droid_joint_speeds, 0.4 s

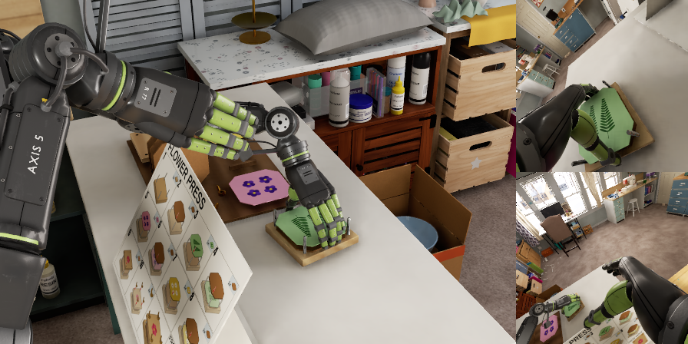R joints 80 72 -29 129 84 -90 108, 412 -241 479, 38 68 -63, 82 -56 -11, 96, tips 15 -12 123, 21 106 124, 4 106 125, -13 107 122, -28 104 102. L joints 57 10 -44 44 72 -64 -58, 620 68 28, 3 -2 -100, -35 94 -3, 96, tips 15 23 116, 21 -115 118, 4 -115 119, -12 -114 118, -28 -108 100. Torso joints 449. Base. Camera 357 -999 870, 13 83 -54, 98 -17 -4

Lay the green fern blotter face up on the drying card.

[0.00, 0.00, 0.00, 0.00, 0.00, 0.00, 0.00, 0.00, 0.000, 0.000, 0.000, 0.000, 0.000, 0.000, 0.000, 0.000, 0.000, 0.000, 0.000, 0.000, 0.000, 0.000, 0.000, -0.01, 0.00, 0.00, 0.00, 0.00, 0.01, 0.00, 0.00, -0.003, 0.008, -0.006, 0.000, -0.018, -0.010, 0.000, -0.005, -0.005, 0.000, -0.012, -0.005, 0.000, -0.004, -0.006, 0.000, 0.000, 0.000, 0.000]
